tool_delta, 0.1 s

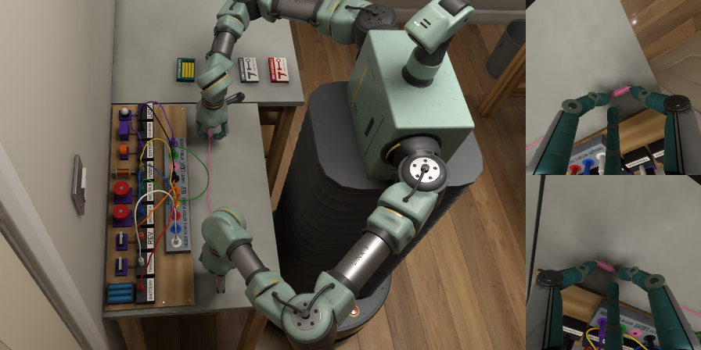R 3 1256 903, 0 100 4, 5 4 -100, 29, tips 0 -37 147, 13 8 147, -13 8 147. L 46 1257 479, 1 100 -4, 7 -4 -100, 29, tips 0 38 147, 13 -8 146, -13 -8 147. Base. Camera 1297, 10 85 52, 99 -12 0

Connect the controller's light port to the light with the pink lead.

R500500502500500500501t500500500i500501500m500500500 L500500500500500500501t500499500i500499500m499499500 B500500500
